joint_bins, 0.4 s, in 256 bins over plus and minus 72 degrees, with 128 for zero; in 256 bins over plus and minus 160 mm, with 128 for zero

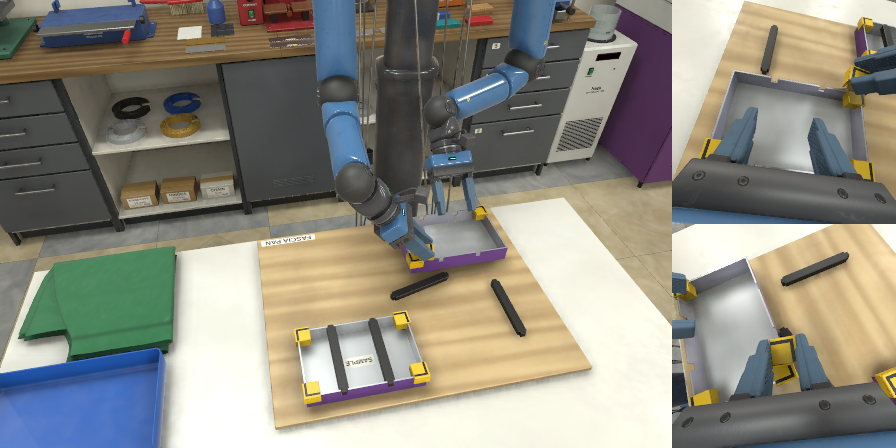R joints -3 9 85 41 -88 99, 507 -44 113, 5 66 -75, 100 -9 -1, 29. L joints -53 -18 111 -43 -71 -113, 392 46 119, 74 11 -67, 15 -99 0, 60. Torso joints 830. Base. Camera 1213 -245 840, -74 2 -68, 4 100 -2

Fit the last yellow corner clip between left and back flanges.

107 131 127 127 132 135 0 122 104 145 125 129 137 163 128 128 128 128
